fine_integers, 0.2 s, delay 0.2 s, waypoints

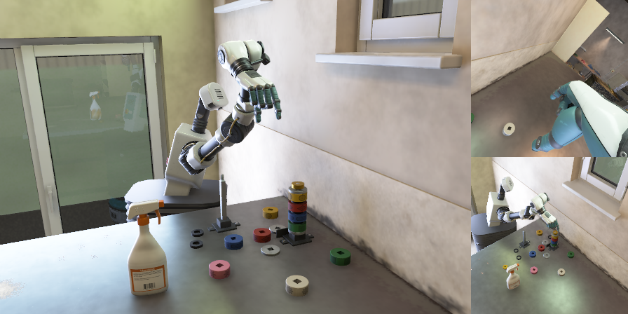R 367 -683 472, 16 -17 -97, 50 -83 23, 59, tips 15 -3 125, 15 97 125, 6 44 75, -10 40 66, -21 39 60. Base. Camera 295 -1776 665, -2 96 -27, 100 1 -3
36651,-68266,47196,28224,7921,1650,5853,1519,-296,12491,1498,9731,12541,635,4384,7480,-1015,4006,6587,-2124,3874,6042,0,0,0

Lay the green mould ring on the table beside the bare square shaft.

38286,-69251,44810,27682,9085,1997,5445,1519,4,12391,1494,9369,12540,637,4383,7469,-1039,4009,6680,-2096,3862,6008,-2,-18,11
